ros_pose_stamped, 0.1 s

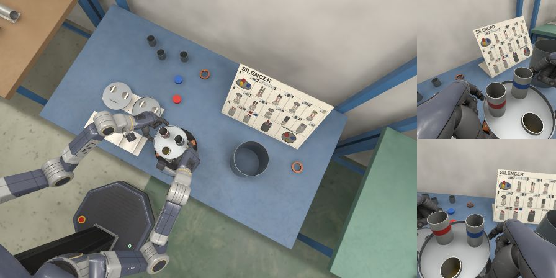R 569 -295 206, 14 49 -86, 96 -27 0, 51, tips 11 2 124, 13 91 125, 6 44 65, -10 42 58, -22 41 53. L 601 -176 207, -13 -46 -88, -96 27 0, 49, tips 12 -3 125, 13 -90 126, 6 -44 66, -10 -42 59, -21 -41 53. Base. Camera 493 -451 1260, 16 8 -98, 46 -89 1
right_pose: {position: {x: 0.5695, y: -0.2952, z: 0.2061}, orientation: {x: -0.770, y: -0.580, z: -0.213, w: 0.160}}
right_gripper: {position: 0.0511}
right_thumb: {thumb_x: 0.0107, thumb_y: 0.0016, thumb_z: 0.1243}
right_index: {index_x: 0.0130, index_y: 0.0913, index_z: 0.1251}
right_middle: {middle_x: 0.0063, middle_y: 0.0441, middle_z: 0.0654}
right_ring: {ring_x: -0.0102, ring_y: 0.0421, ring_z: 0.0581}
right_little: {little_x: -0.0215, little_y: 0.0409, little_z: 0.0529}
left_pose: {position: {x: 0.6014, y: -0.1758, z: 0.2073}, orientation: {x: 0.587, y: -0.771, z: 0.149, w: 0.197}}
left_gripper: {position: 0.0489}
left_thumb: {thumb_x: 0.0118, thumb_y: -0.0034, thumb_z: 0.1247}
left_index: {index_x: 0.0126, index_y: -0.0904, index_z: 0.1255}
left_middle: {middle_x: 0.0062, middle_y: -0.0441, middle_z: 0.0659}
left_ring: {ring_x: -0.0097, ring_y: -0.0422, ring_z: 0.0586}
left_little: {little_x: -0.0214, little_y: -0.0408, little_z: 0.0533}
base: {forward: 0.0000, left: 0.0000, turn_left: 0.000}

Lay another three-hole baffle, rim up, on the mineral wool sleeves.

right_pose: {position: {x: 0.5690, y: -0.2912, z: 0.1795}, orientation: {x: -0.768, y: -0.582, z: -0.214, w: 0.162}}
right_gripper: {position: 0.0359}
right_thumb: {thumb_x: 0.0175, thumb_y: 0.0056, thumb_z: 0.1252}
right_index: {index_x: 0.0150, index_y: 0.0887, index_z: 0.1256}
right_middle: {middle_x: 0.0063, middle_y: 0.0441, middle_z: 0.0678}
right_ring: {ring_x: -0.0102, ring_y: 0.0414, ring_z: 0.0601}
right_little: {little_x: -0.0213, little_y: 0.0404, little_z: 0.0540}
left_pose: {position: {x: 0.5983, y: -0.1800, z: 0.1805}, orientation: {x: 0.584, y: -0.772, z: 0.149, w: 0.201}}
left_gripper: {position: 0.0339}
left_thumb: {thumb_x: 0.0170, thumb_y: -0.0131, thumb_z: 0.1255}
left_index: {index_x: 0.0156, index_y: -0.0787, index_z: 0.1265}
left_middle: {middle_x: 0.0062, middle_y: -0.0449, middle_z: 0.0644}
left_ring: {ring_x: -0.0107, ring_y: -0.0427, ring_z: 0.0570}
left_little: {little_x: -0.0213, little_y: -0.0418, little_z: 0.0515}
base: {forward: -0.0001, left: 0.0000, turn_left: 0.000}
